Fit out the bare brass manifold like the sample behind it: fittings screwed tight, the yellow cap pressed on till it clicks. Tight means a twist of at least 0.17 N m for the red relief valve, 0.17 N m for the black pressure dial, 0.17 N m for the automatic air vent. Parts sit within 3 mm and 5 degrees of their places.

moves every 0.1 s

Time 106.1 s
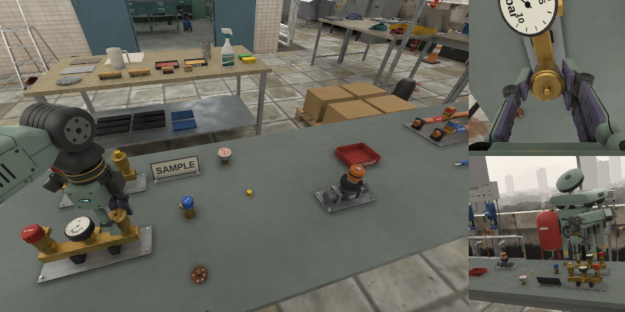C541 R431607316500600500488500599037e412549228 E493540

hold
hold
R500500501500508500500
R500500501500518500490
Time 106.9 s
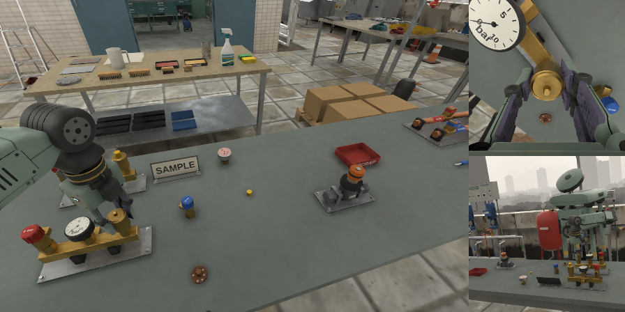C541 R431607316500600500546500589036e410556229 E493540

R500500500500553500500
R500500499500553500500e498507501
R500500499500553500500
R500500499500552500500e501498500
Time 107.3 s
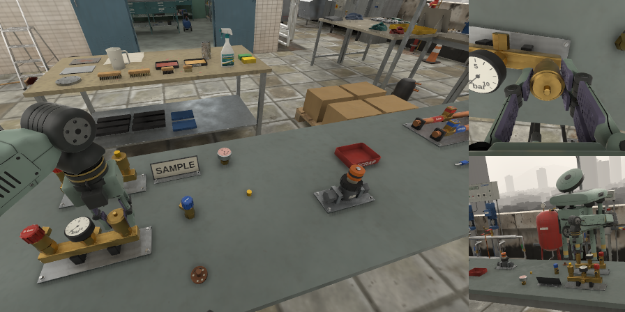C541 R431607317500600500595500530036e408562231 E493540

R499500499500553500500e502495499
R499500498500552500500e500501498
R498500498500551501500e501498499
R498500498499553501500
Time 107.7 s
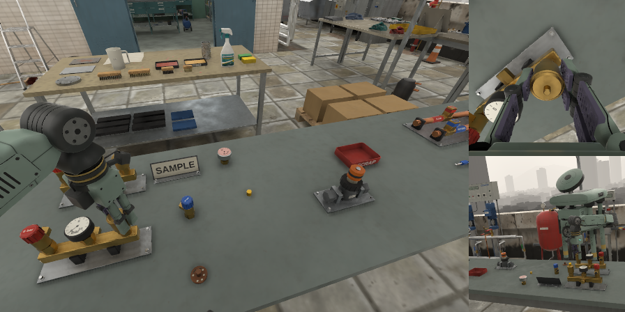C541 R432607317501600501588500453036e408561230 E493540

R498500499499552501500e501496499
R498500499500552501500e501497499
R497500499500552501500e499503499
R497500499500551501500e501497500
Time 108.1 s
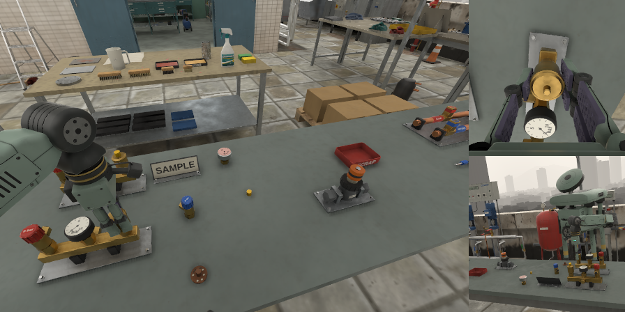C541 R432607317501600500539500408036e408562231 E493540

R497500499500552501500
R497500500500551501500e501496498
R497500500500547501500e501495498
R497500500501541501500
